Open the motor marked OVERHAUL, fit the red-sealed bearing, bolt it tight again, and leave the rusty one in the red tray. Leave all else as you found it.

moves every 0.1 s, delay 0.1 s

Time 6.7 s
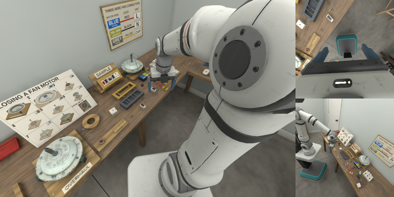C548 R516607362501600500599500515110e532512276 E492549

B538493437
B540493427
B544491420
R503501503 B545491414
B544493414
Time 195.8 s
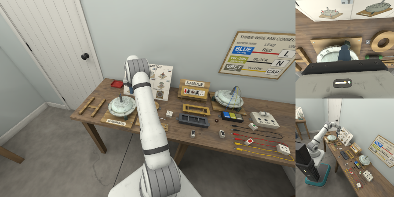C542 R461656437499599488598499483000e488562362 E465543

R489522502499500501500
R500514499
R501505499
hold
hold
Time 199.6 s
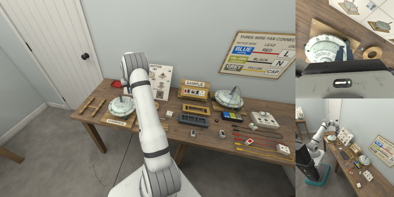C542 R463650431502600501591498541010e488551354 E465543

R520493468507460495500
R520494464507461493503
R518497457507463489500
R515500449508468485500
R511505444509477481500
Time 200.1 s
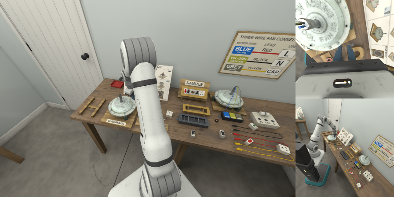C542 R473648412509598519542479589017e493533335 E465543

R507508443510486478500
R501508450513494480500
R496506458517499483500
R486503467521498490500
R471499475525494500500
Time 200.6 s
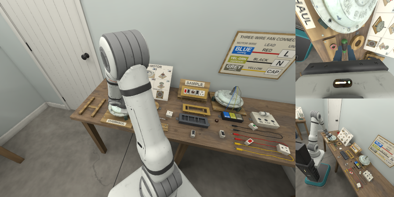C542 R475651386535582546513447584017e487525318 E465543

R461499480527490506500
R453506487530490505500
R448515494534493502500
R449521498536494498500
R457522499534495496500
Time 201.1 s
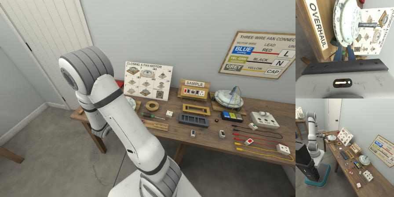C542 R452654378521545587507411545017e464534314 E465543

R474520505525496497500
R491517511515498498500
R500510510
hold
hold
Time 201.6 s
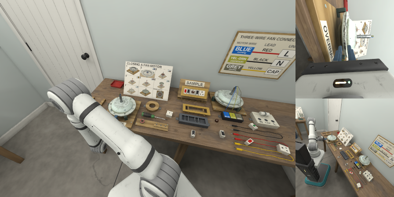C542 R442662380517515597502401515017e438560320 E465543

hold
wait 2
R501499501
R501499503
R502499505
R501499506501500501500
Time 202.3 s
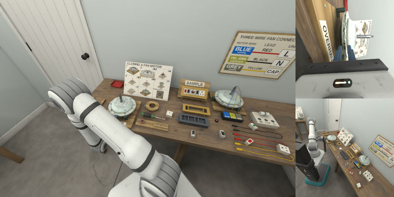C542 R442662380517515597502401515017e439560321 E465543

R501498506
R502499506
R502499506
R501500506
R500500500
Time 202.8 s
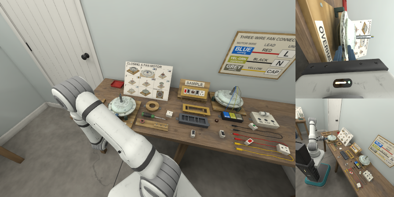C542 R443662383517515597503401514017e440560323 E465543

hold
hold
hold
hold
hold
